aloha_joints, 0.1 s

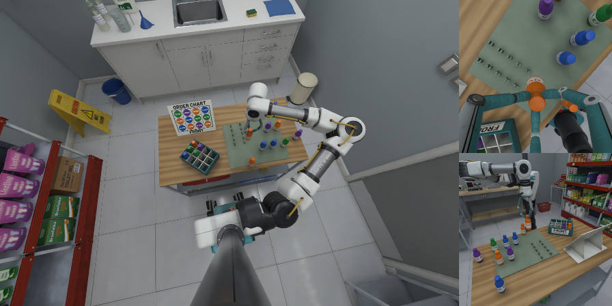R joints 119 59 -105 124 106 -90 -121, 486 -252 1050, -1 -1 -100, -100 -7 1, 20, tips 0 -14 199, 15 9 199, -15 9 199. Torso joints 354. Base. Camera 62 -24 1854, 36 -8 -93, -24 -97 0
[2.079, 1.027, -1.833, 2.157, 1.849, -1.573, -2.116, 0.11, 0.000, -0.014, 0.199, 0.015, 0.009, 0.199, -0.015, 0.009, 0.199, 0.354, 0.000, 0.000, 0.000]

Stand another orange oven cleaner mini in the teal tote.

[2.068, 0.874, -1.814, 2.168, 1.889, -1.518, -1.965, 0.03, 0.000, -0.001, 0.194, -0.003, -0.001, 0.192, 0.002, -0.001, 0.193, 0.354, 0.000, 0.000, 0.000]
